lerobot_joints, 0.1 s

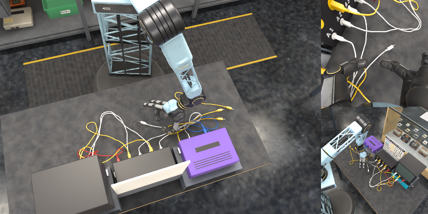R joints -20 67 20 106 98 -54 69, 604 213 62, 23 -51 -83, -81 -57 12, 28, tips 0 -27 158, 30 125 157, 0 24 160, -30 125 157. Torso joints 765. Base. Camera 1095 138 1374, -41 5 -91, 0 100 6
{"j1.pos": -20.0, "j2.pos": 67.4, "j3.pos": 20.2, "j4.pos": 105.6, "j5.pos": 98.5, "j6.pos": -53.6, "j7.pos": 68.7, "grip.pos": 18, "thumb_x.pos": 0.0, "thumb_y.pos": -26.8, "thumb_z.pos": 157.9, "index_x.pos": 30.3, "index_y.pos": 124.6, "index_z.pos": 156.7, "middle_x.pos": 0.0, "middle_y.pos": 24.2, "middle_z.pos": 159.5, "ring_x.pos": -30.3, "ring_y.pos": 124.9, "ring_z.pos": 156.5, "t1.pos": 765.0, "forward.pos": 0.0, "left.pos": 0.0, "turn_left.pos": 0.0}

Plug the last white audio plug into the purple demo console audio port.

{"j1.pos": -20.4, "j2.pos": 70.3, "j3.pos": 19.9, "j4.pos": 100.2, "j5.pos": 109.4, "j6.pos": -61.8, "j7.pos": 72.6, "grip.pos": 18, "thumb_x.pos": 0.0, "thumb_y.pos": -26.7, "thumb_z.pos": 158.2, "index_x.pos": 30.3, "index_y.pos": 124.2, "index_z.pos": 157.2, "middle_x.pos": 0.0, "middle_y.pos": 25.0, "middle_z.pos": 159.5, "ring_x.pos": -30.3, "ring_y.pos": 125.1, "ring_z.pos": 156.4, "t1.pos": 765.0, "forward.pos": 0.0, "left.pos": 0.0, "turn_left.pos": 0.0}
